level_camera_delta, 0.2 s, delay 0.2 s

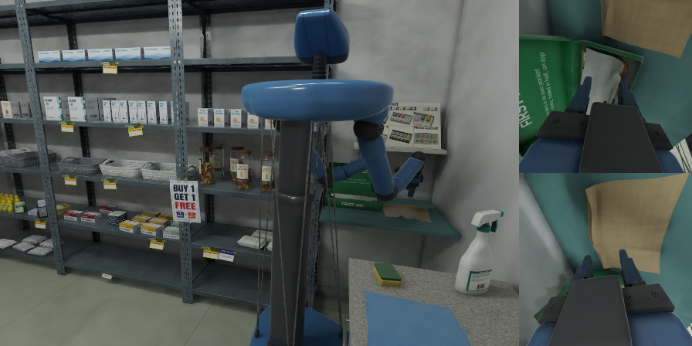R 863 462 1581, 12 91 39, -25 40 -88, 50. L 681 461 1641, 13 91 39, -25 41 -88, 50. Base. Camera 594, 0 23 97, 100 -2 0

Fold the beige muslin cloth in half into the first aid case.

R546493494479501504503 L547494494479502501503 B500500500
